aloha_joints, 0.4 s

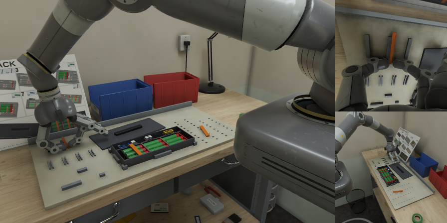R joints -45 66 -28 66 4 68 94, 656 319 19, -1 -13 -99, -6 -99 13, 7, tips 0 -16 158, 30 125 157, 0 13 160, -30 124 157. Torso joints 835. Base. Camera -79 515 436, 71 -59 -39, -64 -77 1
[-0.793, 1.146, -0.483, 1.149, 0.073, 1.186, 1.637, 0.04, 0.000, -0.016, 0.158, 0.030, 0.125, 0.157, 0.000, 0.013, 0.160, -0.030, 0.124, 0.157, 0.835, 0.000, 0.000, 0.000]

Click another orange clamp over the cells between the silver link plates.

[-0.793, 1.146, -0.483, 1.148, 0.072, 1.187, 1.637, 0.00, 0.000, -0.015, 0.157, 0.030, 0.124, 0.158, 0.000, 0.010, 0.159, -0.030, 0.124, 0.157, 0.835, 0.000, 0.000, 0.000]
